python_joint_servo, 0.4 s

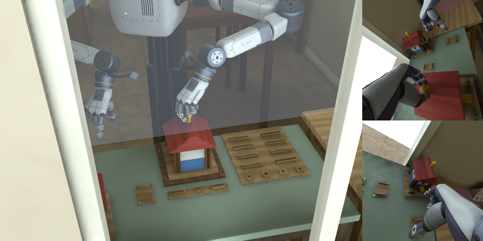R joints 78 16 -97 97 39 -78 90, 558 25 200, 0 0 -100, 100 0 0, 66, tips 15 -9 124, 15 100 125, 6 43 74, -10 40 66, -21 39 59. L joints 46 80 -65 127 61 -45 22, 437 279 214, -3 0 -100, -86 50 3, 17, tips 15 -29 125, 24 -62 125, 6 -61 125, -10 -41 59, -21 -40 53. Torso joints 831. Base. Camera 1617 663 1066, -77 -27 -57, -30 95 -4
right.servo_j([1.355, 0.281, -1.698, 1.693, 0.686, -1.368, 1.564])
right.gripper.move(0.066)
right.move_thumb(0.015, -0.009, 0.124)
right.move_index(0.015, 0.100, 0.125)
right.move_middle(0.006, 0.043, 0.074)
right.move_ring(-0.010, 0.040, 0.066)
right.move_little(-0.021, 0.039, 0.059)
left.servo_j([0.800, 1.404, -1.134, 2.210, 1.068, -0.790, 0.386])
left.gripper.move(0.017)
left.move_thumb(0.015, -0.029, 0.125)
left.move_index(0.024, -0.062, 0.125)
left.move_middle(0.006, -0.061, 0.125)
left.move_ring(-0.010, -0.041, 0.059)
left.move_little(-0.021, -0.040, 0.053)
torso.move(0.831)
base.move(0.000, 0.000, 0.000)

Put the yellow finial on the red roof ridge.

right.gripper.move(0.065)
right.move_index(0.015, 0.102, 0.125)
right.move_middle(0.006, 0.043, 0.073)
right.move_little(-0.021, 0.040, 0.059)
left.servo_j([0.790, 1.397, -1.140, 2.202, 1.054, -0.780, 0.389])
left.gripper.move(0.002)
left.move_thumb(0.016, -0.036, 0.123)
left.move_index(0.024, -0.059, 0.124)
left.move_middle(0.006, -0.058, 0.124)
